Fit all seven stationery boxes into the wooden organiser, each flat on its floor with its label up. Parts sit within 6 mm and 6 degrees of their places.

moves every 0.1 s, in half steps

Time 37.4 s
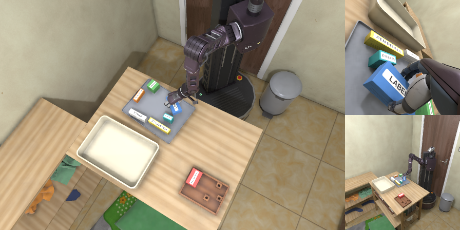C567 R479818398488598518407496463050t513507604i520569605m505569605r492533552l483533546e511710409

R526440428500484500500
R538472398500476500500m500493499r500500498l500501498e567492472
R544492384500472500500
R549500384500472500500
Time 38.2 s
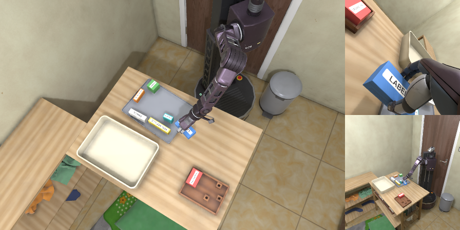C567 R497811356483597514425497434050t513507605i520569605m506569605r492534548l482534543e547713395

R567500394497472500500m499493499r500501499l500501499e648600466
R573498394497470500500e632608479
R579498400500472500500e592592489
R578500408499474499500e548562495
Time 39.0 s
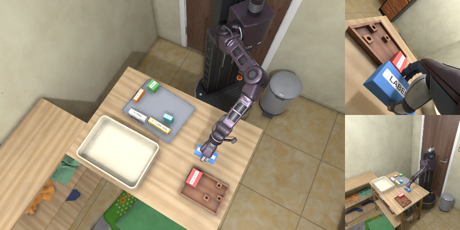C567 R522812324480598509449497414050t513507605i520569605m505569605r491536547l482535542e575739390

R516500485497494500500
hold
hold
hold
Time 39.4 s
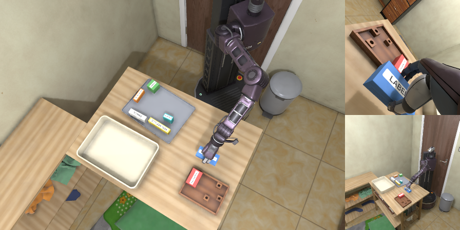C567 R524812321480598507452496412050t513507605i520569605m505569605r491536547l481535542e575739389

hold
hold
R500496503
hold
R500496503
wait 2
B504498500
B514494500
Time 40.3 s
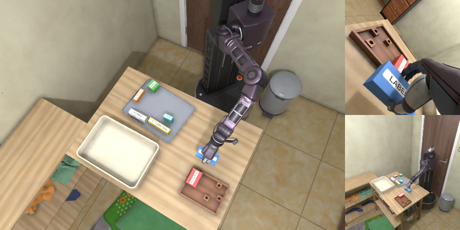C567 R523812321480598507452496412050t513507605i520569605m505569605r491536547l481535542e575739389

B528488500
B541482500
B550477499
B553476499
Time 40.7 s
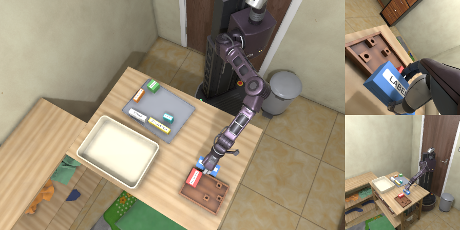C567 R523812305480598507452496413050t513507605i520569605m505569605r491536547l481535542e574739373

Rt500516498i500493499 B551477499
B545480500
B533485500
R501494507500500500500 B518492500
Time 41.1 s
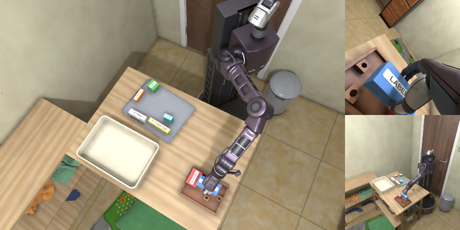C567 R523813283480598508452497413050t512507604i520569605m505569605r491536547l481535542e574739352

hold
hold
hold
hold
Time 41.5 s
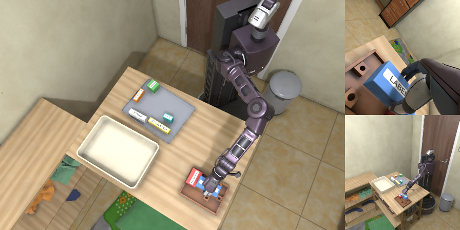C567 R523811284480598507451497413050t512507604i520569605m505569605r491536547l481535542e574739351

hold
hold
hold
hold
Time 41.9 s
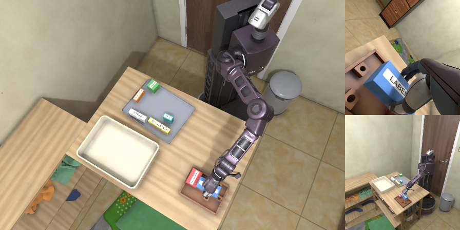C567 R523812283480598508452497413050t512507604i520569605m505569605r491536547l481535542e574739351

hold
hold
R503514500499500501500
R504528499
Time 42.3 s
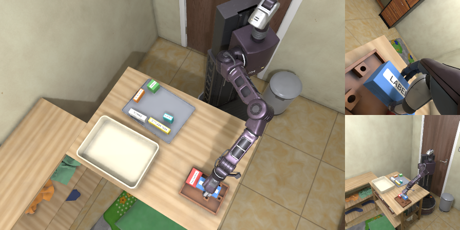C567 R523814283480598507452496413050t512507604i520569605m505569605r491536547l481535542e574740351

R504530499499502501500
R501522501
R500516503
R499516504
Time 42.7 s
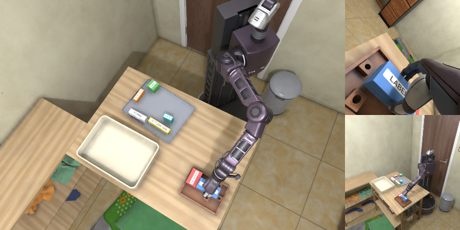C567 R523819282479598507451496413050t512507604i520569605m505569605r491536547l481535542e575744350

R499518504
R500520503
R501518501
R501516501
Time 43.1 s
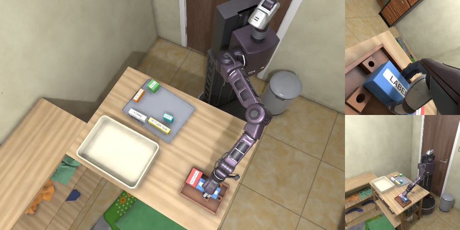C567 R523823282479598507451496413050t512507604i520569605m505569605r491536547l481535542e574747349

R501522501
R503528503
R503520503
hold
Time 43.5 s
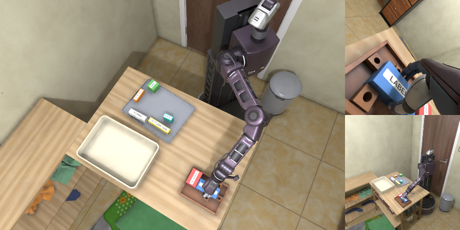C567 R523827282479598507451496413050t512507604i520569605m505569605r491536547l481535542e574751349

R501498501
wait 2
R500498503t500508500i500496500m500496500
Rt501500500i500500501m500499500
Rt500498500i500502500m500502500
Rt500496500i500504500m500504500
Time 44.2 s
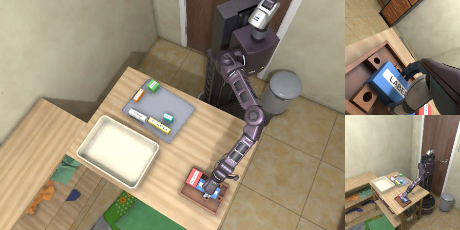C567 R523827282479598507451496413054t513504604i520570605m505571605r491536547l481535542e574751349

Rt500494500i500508500m500508500r500500501l500500501
Rt500495500i500507500r500498505l501498503
Rt500499500m500504500r500499504l500499503
Ri500501500r501498503l501498504
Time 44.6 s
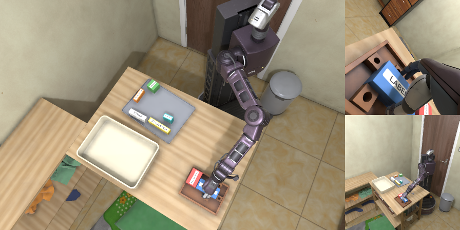C567 R523827282479598507451496413065t512500604i520578605m505578605r491534551l482534545e574751349

Rr500499504l500499502
hold
Rr500501503l500500501
Rr500500501
R501488501r500500501l501500501
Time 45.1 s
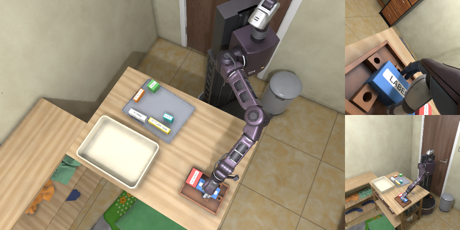C567 R523827282479598507451496413065t512501604i520578605m505578605r492534555l482533548e574751349

R501470501l501500501
R501448501l500500501
R501432504l500500502e503452506
R501428504e500444508
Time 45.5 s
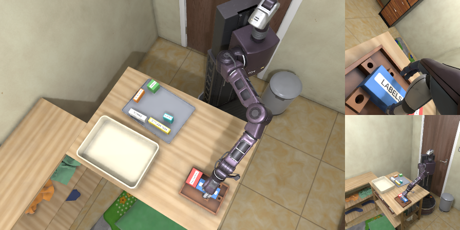C567 R523819282479598507451496413065t512501604i520578605m505578605r492533555l482533549e575745350

R500436503e497450508
R501456501e496464507
R500478503e497484503
hold
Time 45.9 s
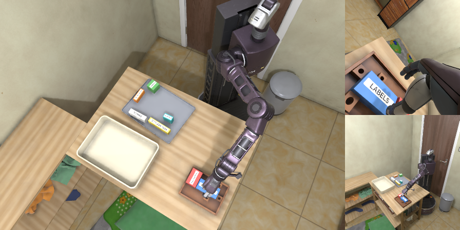C567 R523810282479598507451496413065t512501604i520578605m505578605r491533555l482533550e574738351

R500498503
hold
R503496503
R503480503
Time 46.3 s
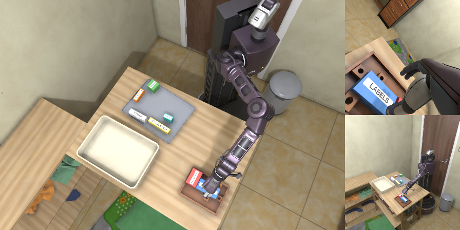C567 R523810282479598507451496413065t512501604i520578605m505578605r491533555l482533550e574738351

R501462501
R501446501e494462508
R500442503e490456510
R500448503e488458511
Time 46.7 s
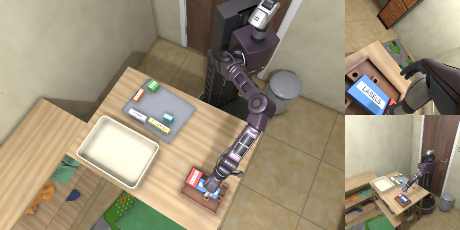C567 R523800282479598507451496413065t512501604i520578605m505578605r491533555l482533550e574732353

R500458503
R501474501
hold
hold
hold
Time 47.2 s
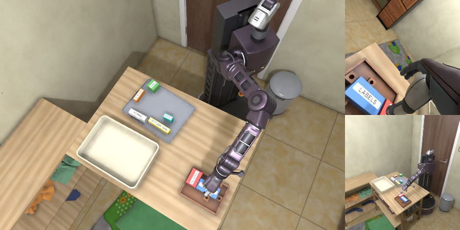C567 R523796282479598507451496413065t512501604i520578605m505578605r491533555l482533550e573728354

hold
hold
R501498504
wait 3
R497496503497500500500
R482486501490504498500
R449466502479512495500
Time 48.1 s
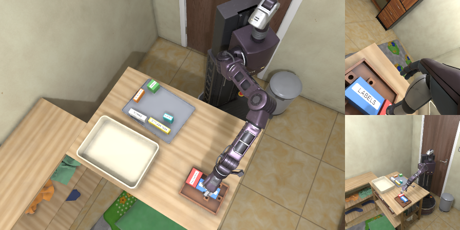C567 R523796282479598506451495413065t512501604i520578605m505578605r491533555l482533550e573727354

R405444508465526495500
R359426527452540496500
R322422557446556499500
R296432605449574502500e395432526
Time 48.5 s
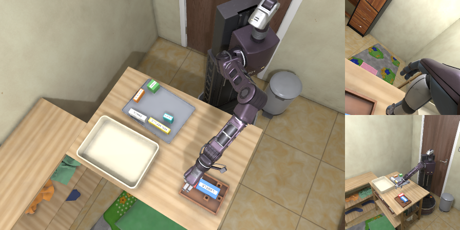C567 R498783286481596482431474433065t512501604i520578605m505578605r491533555l482533550e559716356

R289460661460592505500e383436535
R313502718480604502500e376442547
R362544758501608496500e372454554
R424578776522606485500e374470557
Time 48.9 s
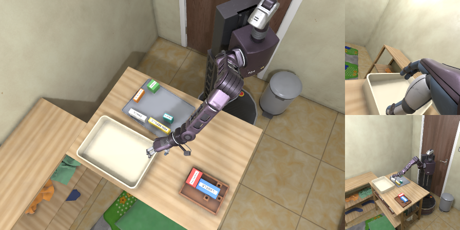C567 R461781323467593482406465493065t512501604i520578605m505578605r491533555l482533550e536704365

R489592766539596474500e383484557
R541588733546580467500e397498552
R570570688547562466500e414506544
R571546631539542468500e439510531
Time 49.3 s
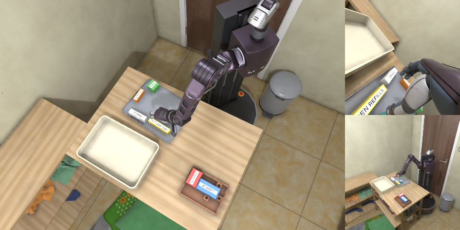C567 R463796366483597518409478535065t512501604i520578605m505578605r491533555l482533550e516702375

R552524577526526478500e461508518
R528508534514512489500e480506508
Re493504501
hold
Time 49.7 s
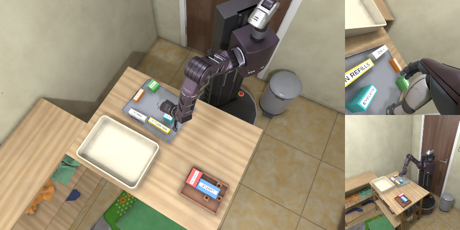C567 R472801381499594535413483545065t512501604i520578605m505578605r491533555l482533550e511702378

hold
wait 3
R501500499
hold
hold
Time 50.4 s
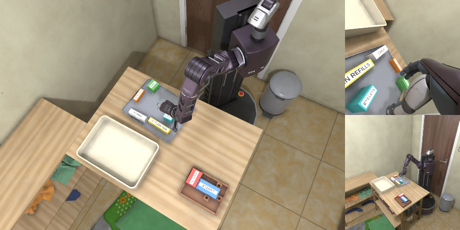C567 R472801380499594535413483545065t512501604i520578605m505578605r491533555l482533550e511703378

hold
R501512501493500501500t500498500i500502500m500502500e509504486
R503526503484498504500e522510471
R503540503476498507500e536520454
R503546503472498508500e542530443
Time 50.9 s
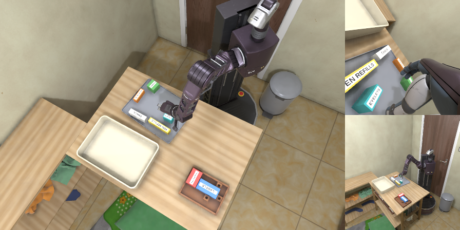C567 R471805380497596526413485546068t512499604i520580605m505580605r491533555l482533550e515704373

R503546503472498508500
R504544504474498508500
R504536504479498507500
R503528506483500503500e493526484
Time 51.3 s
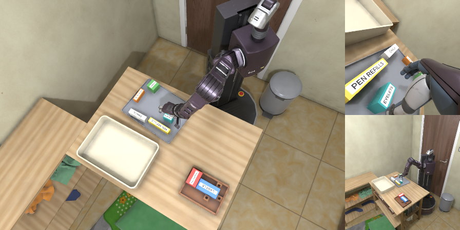C567 R472814380492599510412488547068t512499604i520580605m505580605r491533555l482533550e521712363

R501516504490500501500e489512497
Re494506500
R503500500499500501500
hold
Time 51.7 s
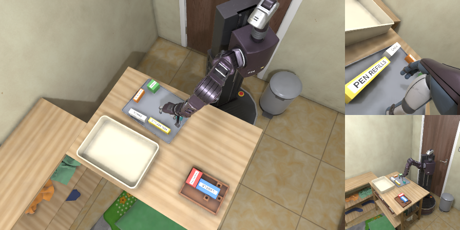C567 R472816380491599505412490547068t512499604i520580605m505580605r491533555l482533550e520713363

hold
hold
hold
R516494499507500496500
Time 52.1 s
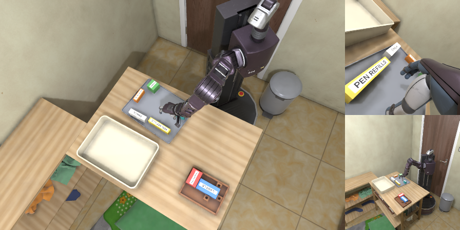C567 R472816380491599505413490547068t512499604i520580605m505580605r491533555l482533550e520713363

R533490496513498490500
R551492492520498486500
R558498497524498482500
R554502512526498481500
